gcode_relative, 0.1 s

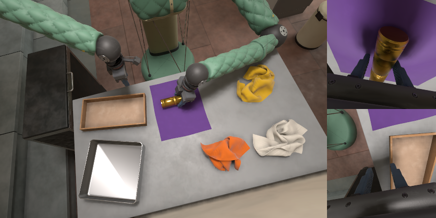R 572 -259 133, 0 0 -100, 100 1 0, 41. L 683 -42 22, 1 -38 -93, 100 1 0, 54. Base. Camera 1028 -108 830, -36 -2 -93, 21 97 -10

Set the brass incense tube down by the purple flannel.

T2 G91 G1 X0.0 Y0.0 Z0.0 A0.0 B0.0 C0.0 S59.2
